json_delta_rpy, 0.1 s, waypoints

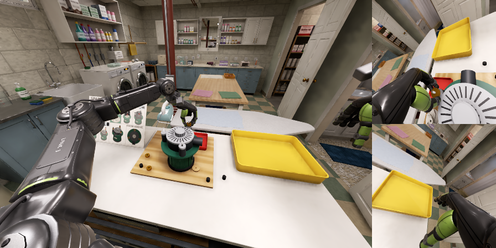R 577 -238 1209, -1 0 -100, 100 -4 -1, 96, tips 15 -12 123, 21 106 124, 4 106 125, -13 107 122, -28 104 102. L 581 279 1079, -1 1 -100, -81 58 1, 17, tips 15 -31 124, 24 -62 125, 6 -63 126, -10 -40 62, -21 -39 56. Base. Camera 102 43 1425, 74 39 -55, 47 -88 0

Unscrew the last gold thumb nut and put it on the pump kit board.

{"right": {"position": {"x": 0.7, "y": -0.5, "z": -0.3}}, "left": {"position": {"x": -0.2, "y": -0.2, "z": -0.9}, "rotation": {"roll": 0.0, "pitch": 0.1, "yaw": 22.0}, "grip": 0.03, "thumb": {"thumb_x": 2.9, "thumb_y": -20.7, "thumb_z": -6.9}, "index": {"index_x": -1.0, "index_y": 9.0, "index_z": -3.0}, "middle": {"middle_x": -0.2, "middle_y": 11.1, "middle_z": -3.9}, "ring": {"ring_x": -0.1, "ring_y": -0.1, "ring_z": -1.3}, "little": {"little_x": 0.5, "little_y": -0.7, "little_z": -1.4}}, "base": {"forward": -0.4, "left": -0.4, "turn_left": 0.0}}
